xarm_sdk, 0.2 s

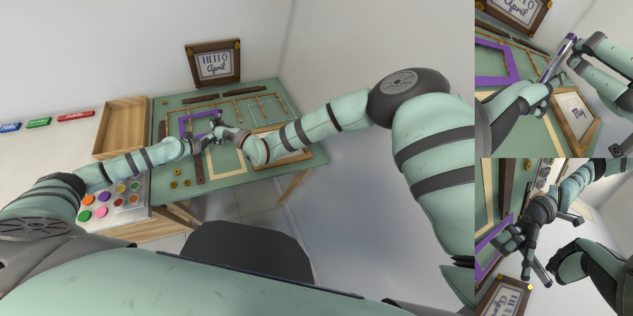R 493 154 160, 89 39 -24, -33 91 26, 0, tips 11 43 98, 17 38 100, 3 42 101. L 467 118 77, -4 -99 -16, -96 -1 29, 0, tips 66 -66 74, 19 -36 51, 5 -32 50. Base. Head 10 53. Camera 119 15 571, 50 11 -86, 18 -98 -2
right.set_servo_cartesian([493.3, 154.0, 159.8, 132.8, 69.6, 154.7])
right.set_gripper_position(0)
right.move_thumb(11.5, 42.7, 98.2)
right.move_index(17.4, 38.3, 100.1)
right.move_middle(3.5, 42.0, 100.5)
left.set_servo_cartesian([466.5, 117.8, 77.4, 117.8, -70.6, -28.8])
left.set_gripper_position(0)
left.move_thumb(65.7, -66.1, 73.9)
left.move_index(19.2, -36.2, 51.4)
left.move_middle(5.2, -32.4, 50.2)
base.move(0.0, 0.0, 0.0)
head.move(10.3, 53.4)

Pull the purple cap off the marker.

right.set_servo_cartesian([493.4, 154.6, 160.2, 132.8, 69.6, 154.7])
right.move_thumb(12.5, 35.7, 104.2)
right.move_index(17.4, 45.3, 105.1)
right.move_middle(3.5, 45.0, 105.5)
left.set_servo_cartesian([466.5, 118.0, 77.3, 117.9, -70.6, -28.9])
left.move_thumb(53.2, -80.9, 67.0)
left.move_index(18.8, -38.5, 46.3)
left.move_middle(4.8, -36.4, 44.0)
base.move(0.0, 0.1, 0.0)
